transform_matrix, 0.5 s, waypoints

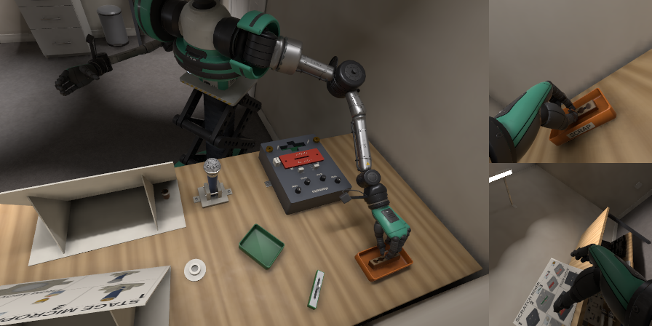R 393 -299 213, 45 88 16, 89 -46 0, 96, tips 15 -12 123, 21 106 124, 4 106 125, -13 107 122, -28 104 102. L 271 826 40, 29 38 -88, -51 -72 -48, 0, tips 15 -38 124, 16 -56 126, 7 -45 63, -10 -43 56, -22 -42 51. Base. Camera 768 585 744, -58 -30 -76, -54 84 8
right matrix: -0.078 0.888 0.452 0.393 -0.141 -0.459 0.877 -0.299 0.987 0.005 0.162 0.213; gripper: 0.096; thumb: 0.015 -0.012 0.123; index: 0.021 0.106 0.124; middle: 0.004 0.106 0.125; ring: -0.013 0.107 0.122; little: -0.028 0.104 0.102
left matrix: 0.812 -0.506 0.291 0.271 -0.583 -0.718 0.380 0.826 0.017 -0.479 -0.878 0.040; gripper: 0.000; thumb: 0.015 -0.038 0.124; index: 0.016 -0.056 0.126; middle: 0.007 -0.045 0.063; ring: -0.010 -0.043 0.056; little: -0.022 -0.042 0.051
base: 0.000 0.000 0.000

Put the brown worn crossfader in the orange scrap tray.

right matrix: -0.079 0.888 0.453 0.393 -0.142 -0.459 0.877 -0.299 0.987 0.005 0.162 0.213
left matrix: 0.812 -0.506 0.291 0.271 -0.583 -0.718 0.380 0.827 0.017 -0.479 -0.878 0.040; gripper: 0.010; thumb: 0.015 -0.029 0.124; index: 0.015 -0.064 0.126; middle: 0.007 -0.044 0.068; ring: -0.010 -0.041 0.061; little: -0.021 -0.038 0.056
